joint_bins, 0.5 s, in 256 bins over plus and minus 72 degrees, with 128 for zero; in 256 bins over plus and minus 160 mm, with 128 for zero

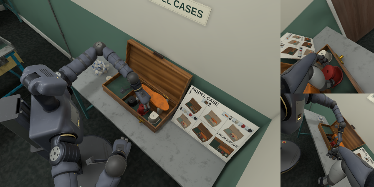R joints 121 91 -85 129 130 -84 -24, 310 -280 271, 0 0 -100, 34 94 0, 76, tips 15 1 125, 21 92 126, 4 93 126, -12 93 122, -27 92 108. L joints 99 37 -104 102 95 -43 1, 527 37 96, -1 -1 -100, -45 89 -1, 49, tips 15 -14 124, 24 -78 125, 6 -79 125, -10 -42 56, -22 -42 51. Torso joints 605. Base. Camera 321 -561 1122, 18 56 -81, 95 -30 0

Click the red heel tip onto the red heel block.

128 128 128 128 128 128 128 202 128 128 128 128 128 128 128 128 128 128 128 128 128 128 128 129 128 129 128 130 126 128 138 128 128 128 128 127 128 128 128 128 128 128 133 129 130 132 128 128 128 128
